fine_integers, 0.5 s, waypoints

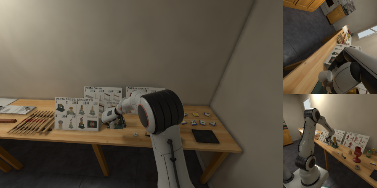R 670 200 153, 38 -7 -92, 19 98 1, 20, tips 21 38 176, 22 94 178, 9 64 89, -14 60 80, -31 60 72. Base. Camera 28 133 813, 82 -23 -53, -27 -96 0
67020,19961,15329,2588,27308,-450,2004,2143,3787,17628,2198,9440,17781,942,6403,8906,-1407,5986,8005,-3119,5951,7243,0,0,0

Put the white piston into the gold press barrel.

72224,19012,25460,2469,27331,-453,472,2224,4968,17371,2338,8293,17500,945,6407,8895,-1508,6153,7913,-3067,5950,7228,-3,-7,-3
